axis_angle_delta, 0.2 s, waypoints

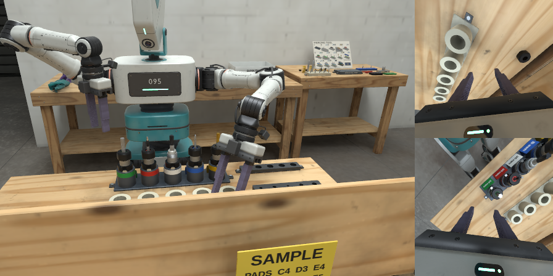R 332 -188 240, 0 0 -100, 75 66 0, 59. L 625 193 122, 24 -32 -92, 79 62 -1, 64. Base. Camera 1347 31 611, -91 14 -39, 14 99 1

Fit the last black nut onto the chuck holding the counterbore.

right position: 0.0 0.0 0.0
left position: 3.5 1.7 -1.4; rotation: -0.20 -0.24 0.95 9.5
base: 0.0 0.0 0.0
